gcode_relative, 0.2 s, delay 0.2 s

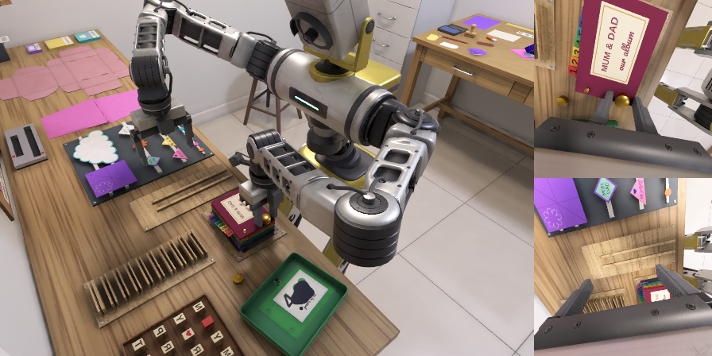R 376 -205 157, 0 0 -100, -100 7 0, 110. L 273 48 60, 0 0 -100, -100 2 0, 35. Base. Camera 625 476 697, -47 -56 -68, -77 64 0

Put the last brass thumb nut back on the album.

T2 G91 G1 X0.8 Y-0.3 Z13.0
